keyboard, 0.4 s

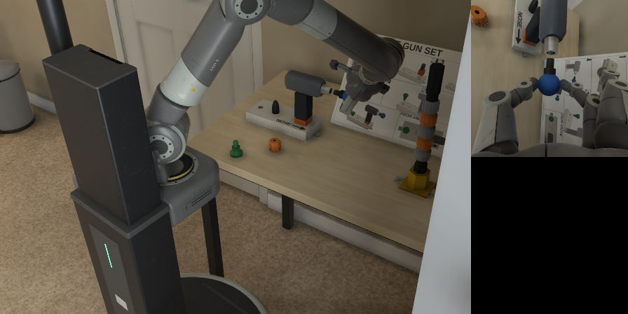R 281 813 1393, -12 73 67, 50 -54 67, 38, tips 0 -32 175, 30 97 176, 0 29 177, -30 99 175. Base. Camera 992, -4 59 81, 100 6 0

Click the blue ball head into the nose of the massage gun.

> a14 r1 w10 l1 x15
